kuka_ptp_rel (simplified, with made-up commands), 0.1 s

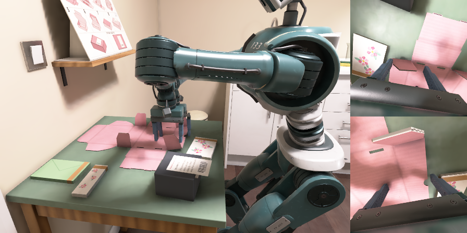R joints 76 25 -93 101 83 -80 -18, 397 -38 800, -9 10 -99, -99 -7 9, 110. L joints 99 26 -114 109 92 -68 -6, 394 75 835, -1 0 -100, 100 5 -1, 81. Torso joints 336. Base. Camera 186 785 1217, 23 -90 -37, -97 -24 -2

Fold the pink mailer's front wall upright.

R: GRIP(110.0)
L: PTP_REL {A1 0.16, A2 -0.08, A3 0.56, A4 -1.55, A5 0.89, A6 -0.66, A7 -1.44}
L: GRIP(78.0)
